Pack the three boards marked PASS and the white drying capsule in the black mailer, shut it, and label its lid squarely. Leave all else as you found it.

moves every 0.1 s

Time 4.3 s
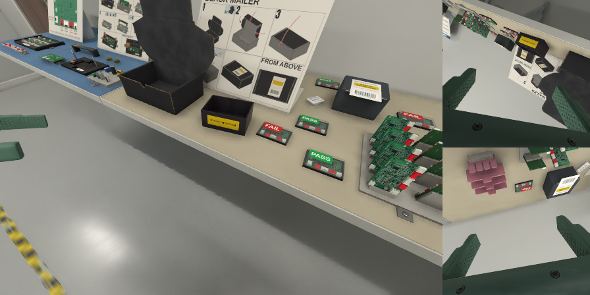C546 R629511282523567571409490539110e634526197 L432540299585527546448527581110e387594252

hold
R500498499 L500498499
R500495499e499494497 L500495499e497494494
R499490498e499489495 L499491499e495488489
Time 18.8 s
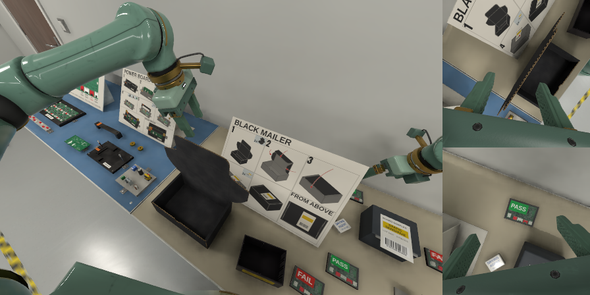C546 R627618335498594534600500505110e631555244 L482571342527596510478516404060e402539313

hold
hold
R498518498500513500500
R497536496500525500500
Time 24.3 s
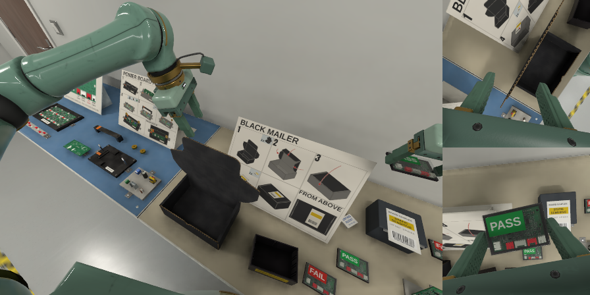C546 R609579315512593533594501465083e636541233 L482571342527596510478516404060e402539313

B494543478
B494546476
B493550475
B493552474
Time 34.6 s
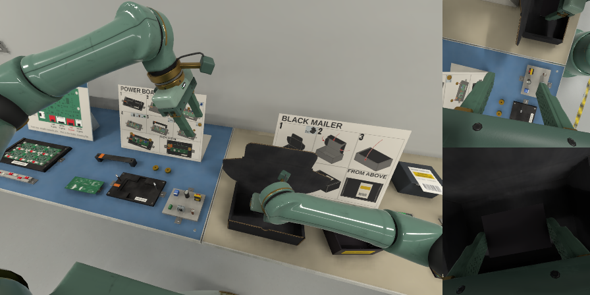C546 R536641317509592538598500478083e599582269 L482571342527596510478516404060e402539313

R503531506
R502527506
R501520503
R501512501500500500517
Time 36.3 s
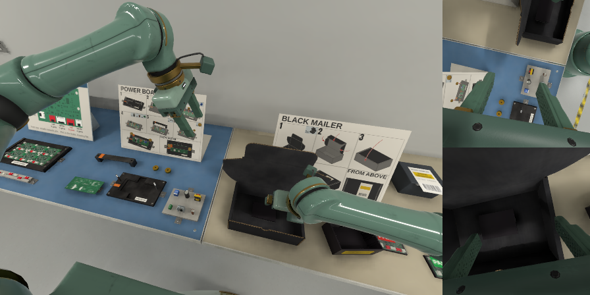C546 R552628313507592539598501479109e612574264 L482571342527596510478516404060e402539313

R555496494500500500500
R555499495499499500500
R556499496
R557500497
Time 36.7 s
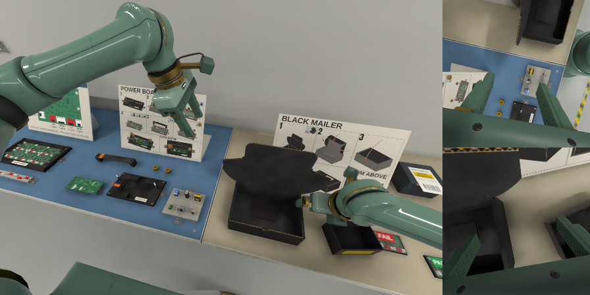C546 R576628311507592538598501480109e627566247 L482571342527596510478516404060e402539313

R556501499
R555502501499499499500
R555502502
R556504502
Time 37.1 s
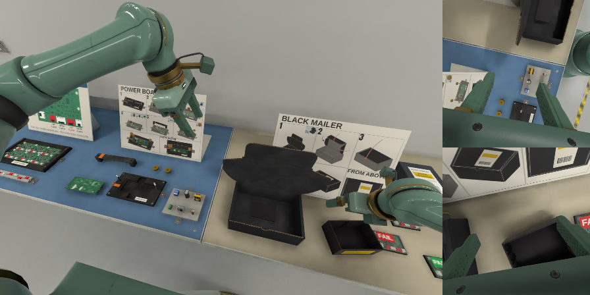C546 R600629312507593537598500481109e633559233 L482571342527596510478516404060e402539313

R555506499
R555506497499500500500
R554508494
R554509493
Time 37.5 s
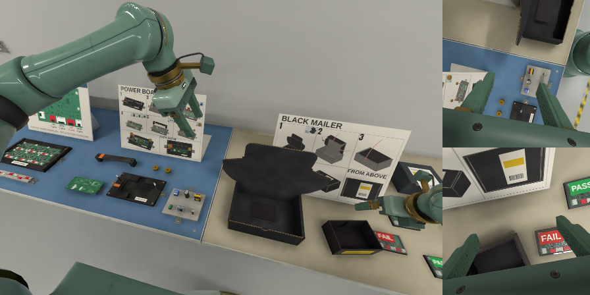C546 R624633311507593536598500481109e635554226 L482571342527596510478516404060e402539313

R554509491
R553510490499499500500
R553512489e501497501
R551514491e499501503
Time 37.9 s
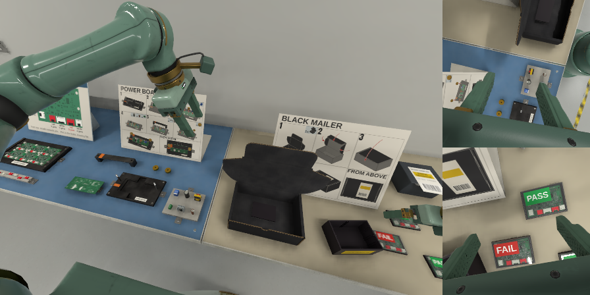C546 R645637308506593535598501482109e636553224 L482571342527596510478516404060e402539313

R546516495
R537518497
R521512499
hold
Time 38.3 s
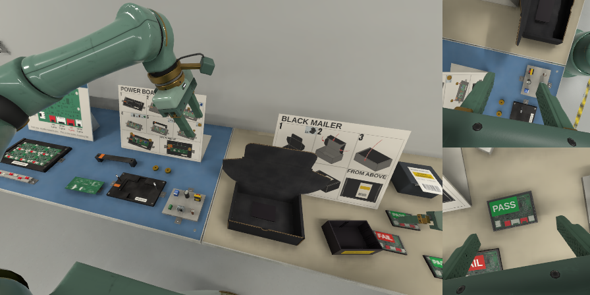C546 R661644307506593536598501482109e634557227 L482571342527596510478516404060e402539313

R500500500
hold
hold
R499519511
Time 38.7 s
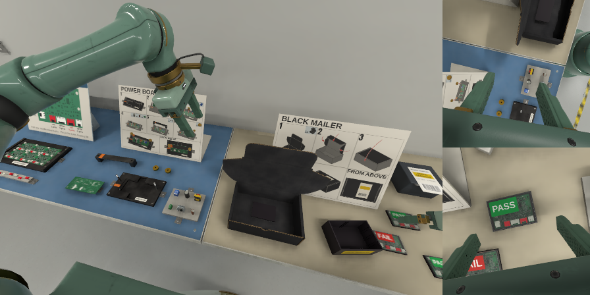C546 R662645307507593536598500482109e635558228 L482571342527596510478516404060e402539313

R499536521
R499532519
R500517511
R500507503
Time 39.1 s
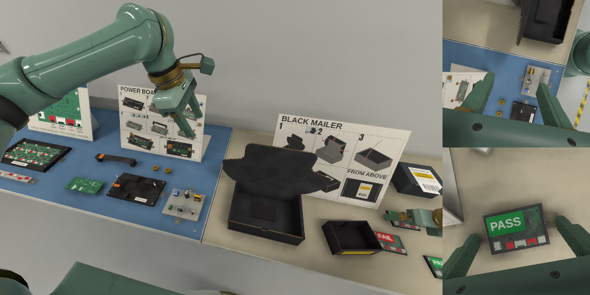C546 R661657314506593536598500482109e629567238 L482571342527596510478516404060e402539313

hold
hold
R500500500499500500500
hold
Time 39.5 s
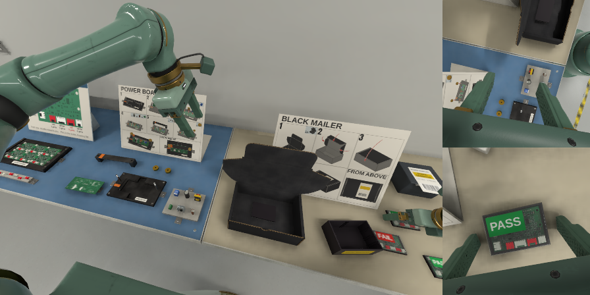C546 R661657314506593535598500482109e629568239 L482571342527596510478516404060e402539313

R500500500500500500469
hold
hold
hold
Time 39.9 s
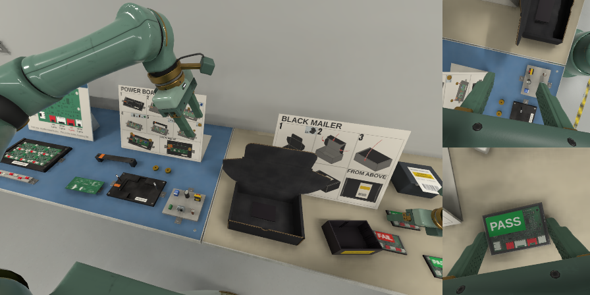C546 R661657314506593535598500482083e629568239 L482571342527596510478516404060e402539313

hold
R500500500500500500492
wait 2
R500486500
R497472500
R481467498500502500500
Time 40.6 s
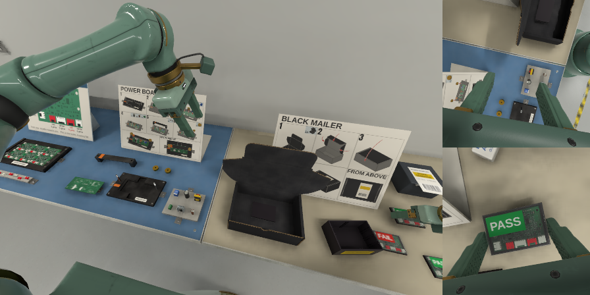C546 R661651314506593535598500482083e631564236 L482571342527596510478516404060e402539313

R464470495501503500500
R454474494501503500500
R449477493500503500500
R448479494500504500500
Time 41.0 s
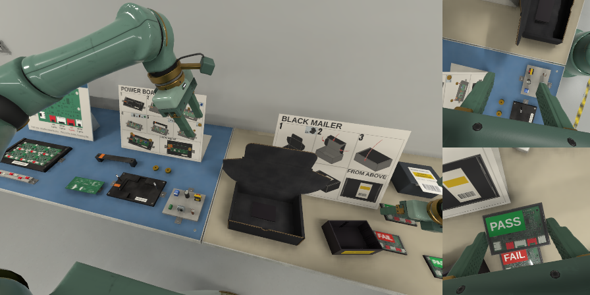C546 R640638311510593536597499476083e635555227 L482571342527596510478516404060e402539313

R447482495
R446485495500502501500
R445487495e500498505
R444490496500500500500
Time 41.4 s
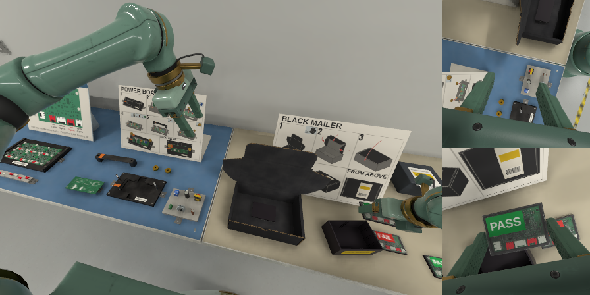C546 R617631309510593536596499474083e636553225 L482571342527596510478516404060e402539313

R444492498
R443496498499498500500
R443499499498497500500
R444500501499497500500
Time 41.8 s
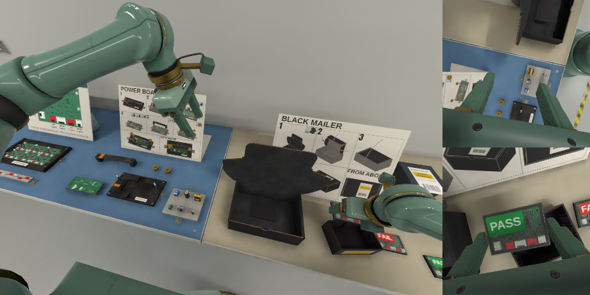C546 R592630308510593535597498476083e633558234 L482571342527596510478516404060e402539313

R444499502499497500500
R443498504e482516539
R444498506500498501500
R444498508
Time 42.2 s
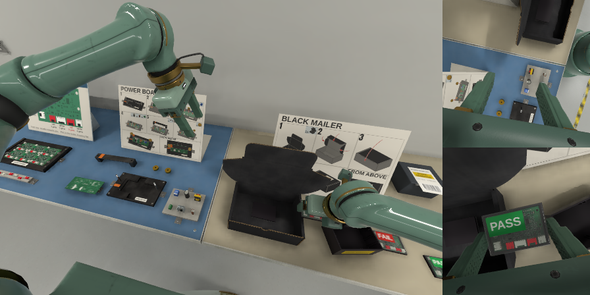C546 R568629310508593534598499479083e625566250 L482571342527596510478516404060e402539313

R444497509
R444497510500500501500
R446499510
R451504509501501501500
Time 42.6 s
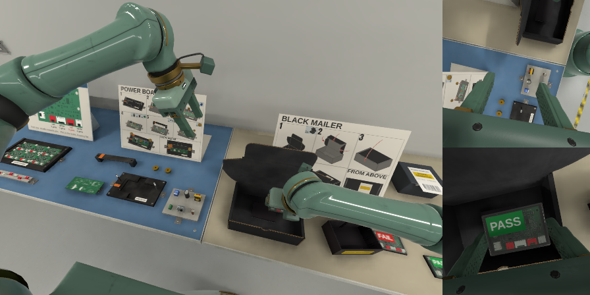C546 R544629314508594534598499479083e610573267 L482571342527596510478516404060e402539313

R459508508
R476506504
hold
hold
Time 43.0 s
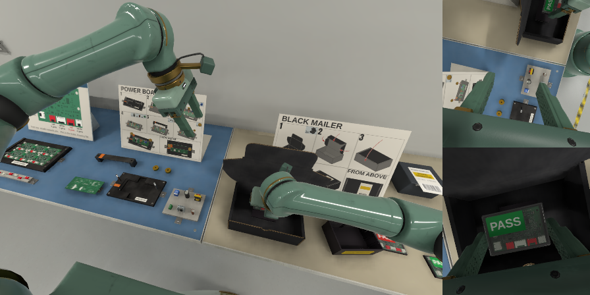C546 R535631315508593535598500479083e600576273 L482571342527596510478516404060e402539313

hold
hold
hold
R502513502
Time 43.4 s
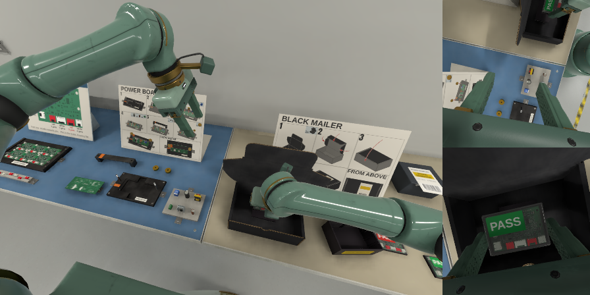C546 R535631316508593535598500479083e600576273 L482571342527596510478516404060e402539313

R504527505
R505530506e498510494
R504528506e498508496
R503526505
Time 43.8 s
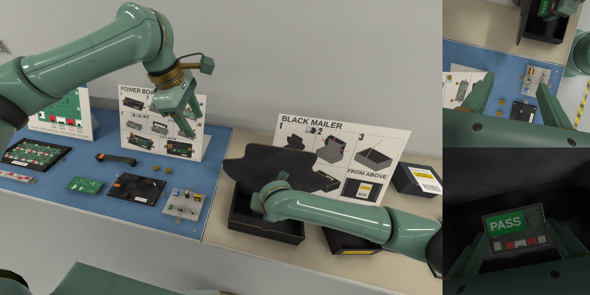C546 R537643318508593535598500478083e599580271 L482571342527596510478516404060e402539313

R502523504
R501517503
R500511500500499500517
R499505499
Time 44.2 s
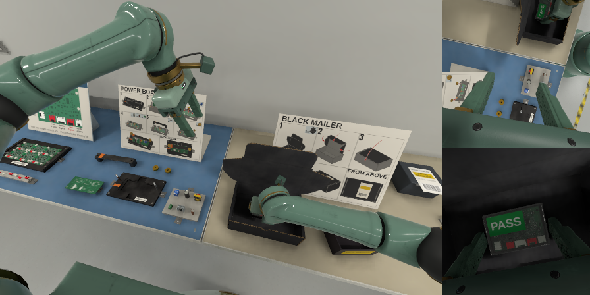C546 R537651319508593535598500479088e598583269 L482571342527596510478516404060e402539313

hold
hold
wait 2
R500485497
R499470494
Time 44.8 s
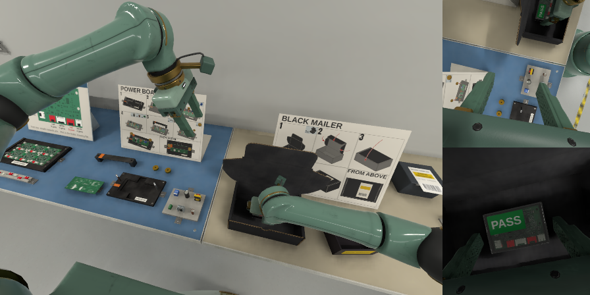C546 R537649319507593535598500479100e598583269 L482571342527596510478516404060e402539313

R499459492
R502455490500502500500e512480507
R520464486499507501500
R539478482498512502492
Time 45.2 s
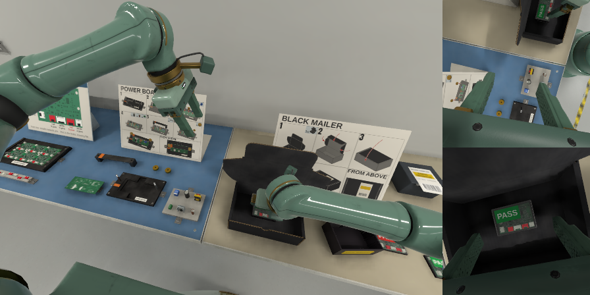C546 R541632314508593535597501475100e605575270 L482571342527596510478516404060e403539313

R550489481498515503500
R554495481498516503500
R554499481498517503500
R553500482498517502500
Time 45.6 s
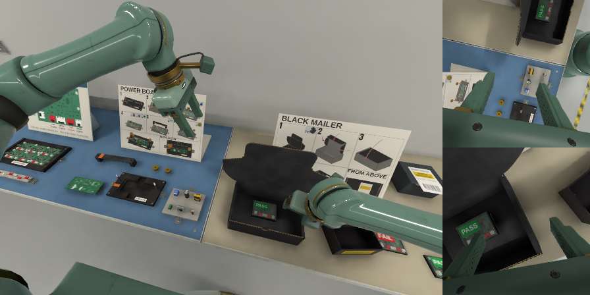C546 R563629307511595530588505453092e621570256 L482571342527596510478516404060e402539313

R554500483499517501500
R554501483499517501500
R554501483498518501500
R554502484497519500500
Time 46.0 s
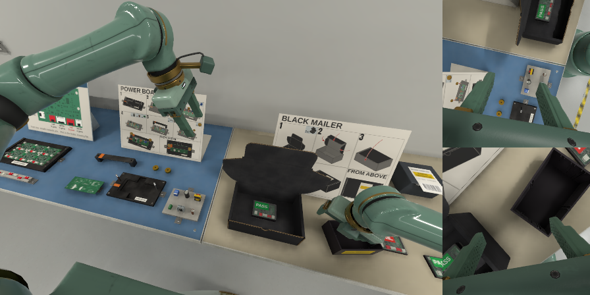C546 R586630299516596524573505431092e631562239 L482571342527596510478516404060e402539313

R555502486497521498500
R555502486497522498500
R555504486498522498500
R554506485498522497500
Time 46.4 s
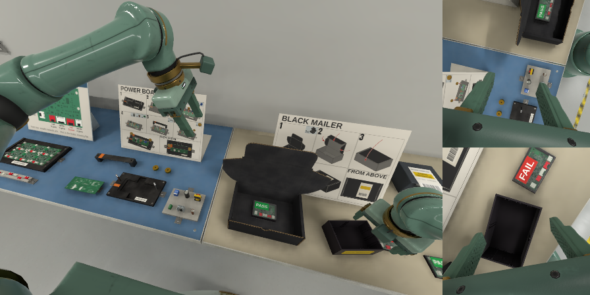C546 R608631294523596515550501414092e635556228 L482571342527596510478516404060e402539313

R553507484499522497500
R553508484500521498500
R552509483500520498500
R552509482500519498500
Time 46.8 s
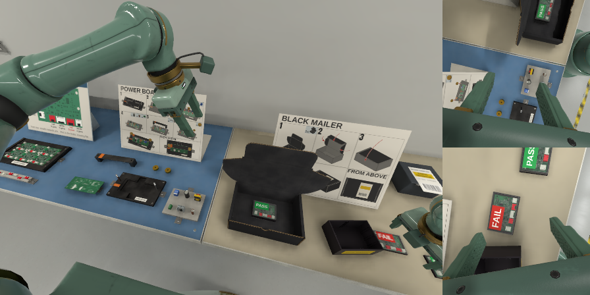C546 R634635287530595503516498401092e636552221 L482571342527596510478516404060e402539313

R551510482501519497500
R550512483501518497500
R546515485501515497500
R538516487501512497500e499503503
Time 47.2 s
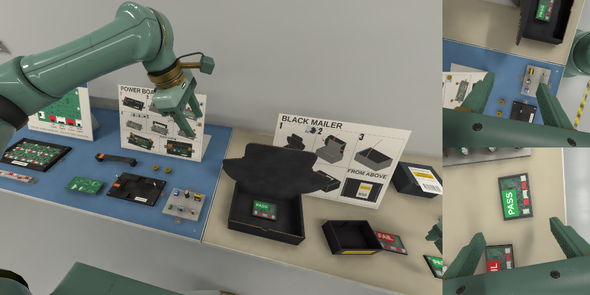C546 R656641280533594495489499401092e636552219 L482571342527596510478516404060e402539313

R522510493501506498500e500500504
hold
hold
R499499500500500500500
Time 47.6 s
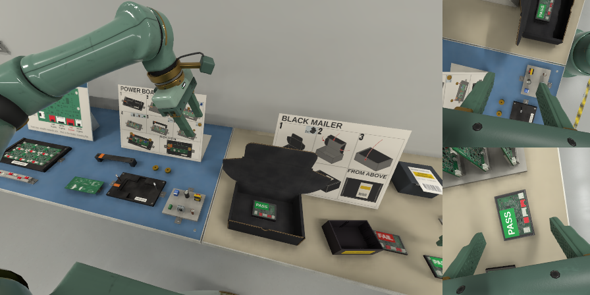C546 R662644278534594494484500401092e636552220 L482571342527596510478516404060e402539313

hold
hold
R507519500
R514535499
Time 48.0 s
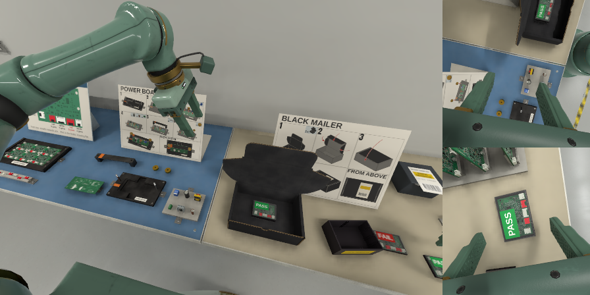C546 R663647278534594494483500401092e636554222 L482571342527596510478516404060e402539313

R513531498
R509517498
R504507498
hold
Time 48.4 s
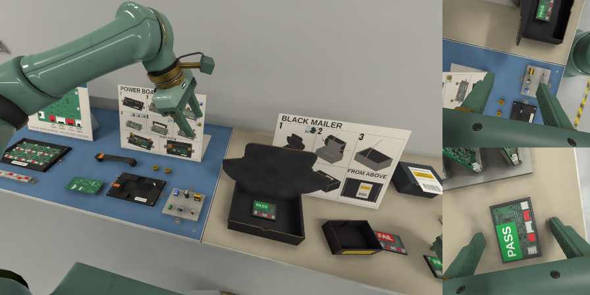C546 R667656278534594494483500401092e634559225 L482571342527596510478516404060e402539313

hold
hold
R500499500500500500460
hold
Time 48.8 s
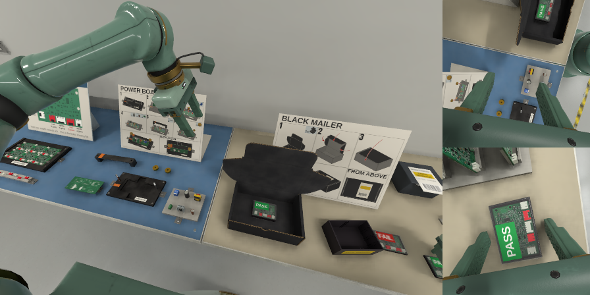C546 R667656278534594494484500401077e634559225 L482571342527596510478516404060e402539313

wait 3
R500500500500500500492
hold
hold
R500486500
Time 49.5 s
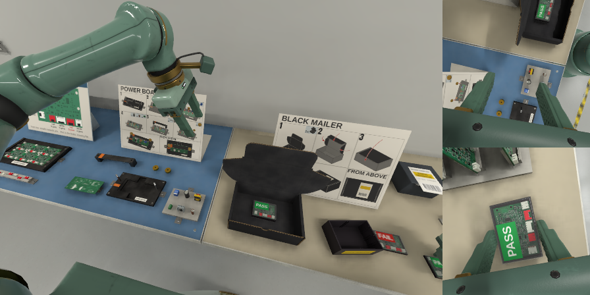C546 R667656278534594494484500401057e634559225 L482571342527596510478516404060e402539313

R497473501500499500500
R482470505499493502500
R466473510499487504500
R456477514498484505500
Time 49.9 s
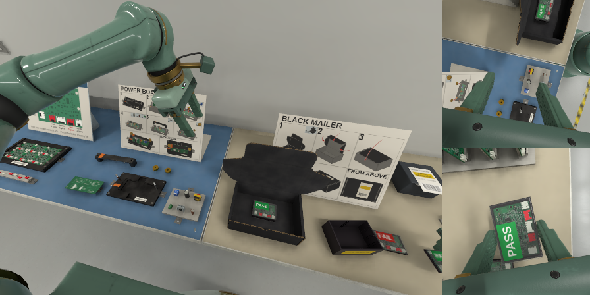C546 R657643281532595498497499400057e636553221 L482571342527596510478516404060e402539313

R451482516498482505500
R449485516498482504500
R449486515499482504500
R448488515500483504500
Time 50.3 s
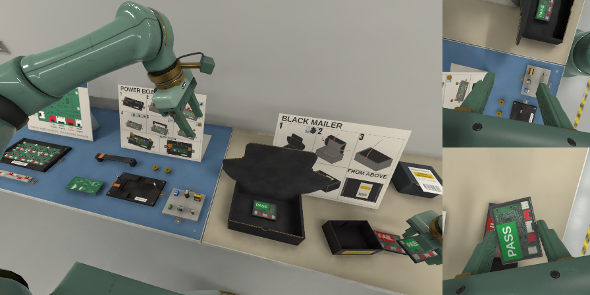C546 R638637287526596503521497402057e636552221 L482571342527596510478516404060e402539313

R447490515500483503500
R446492515500484503500
R447493514501485503500
R447494513502487502500e496508521
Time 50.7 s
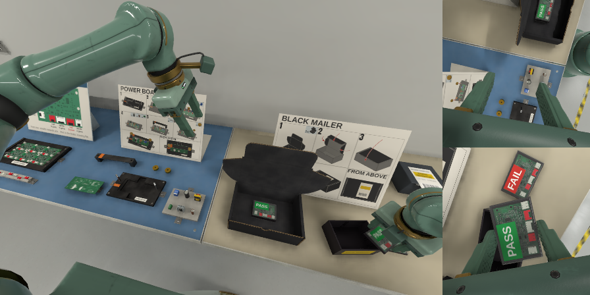C546 R612633293520597511546500411057e635555226 L482571342527596510478516404060e402539313

R447495513502487501500
R447496513502486501500
R447497514502486501500
R447496514502486501500
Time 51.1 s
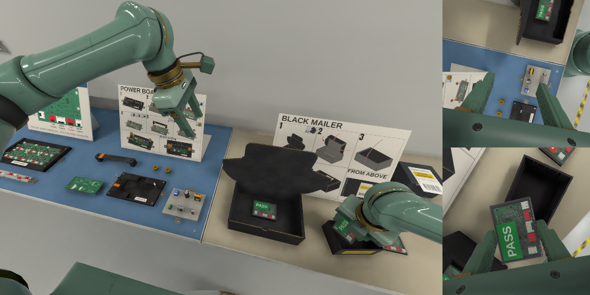C546 R588631299516597517564503423057e631561238 L482571342527596510478516404060e402538313

R447496515502484500500
R447496516503483499500
R447496516503483499500
R448495517502482498500
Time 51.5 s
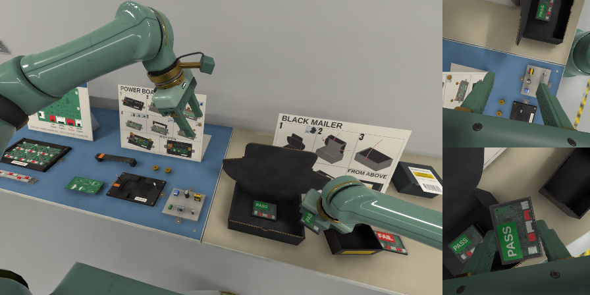C546 R568630305513596524579505439057e623568254 L482571342527596510478516404060e402538313

R448495517502481498500
R448496518503480497500
R449498518503480497500
R454503516503482497500
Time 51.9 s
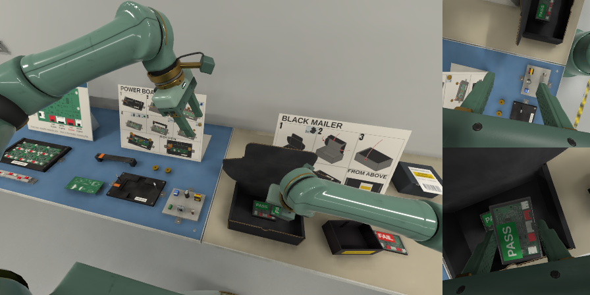C546 R543628314509595531595502468057e608573269 L482571342527596510478516404060e402538313

R462507513503485497500
R478506507
R493502501500498500500
hold
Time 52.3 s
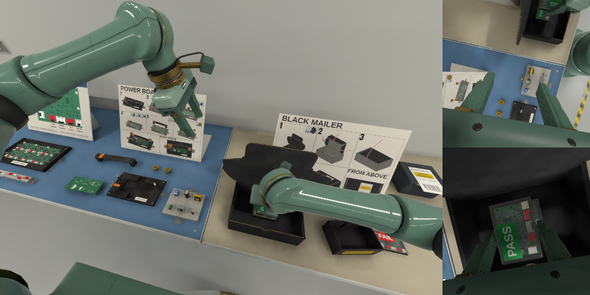C546 R535630316507594534598500478057e600575274 L482571342527596510478516404060e402538313

hold
R501500500
hold
R502509501
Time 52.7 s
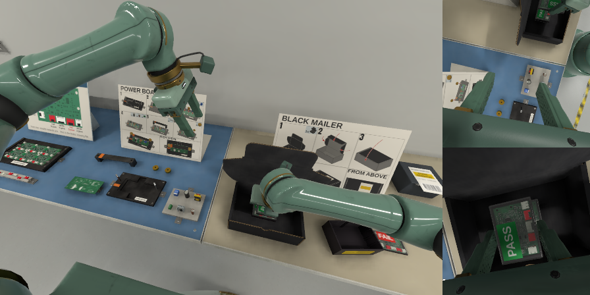C546 R535631316507594534598500478057e600575274 L482571342527596510478516404060e402539313

R505525503
R506534504
R505533505e497511493
R502526504
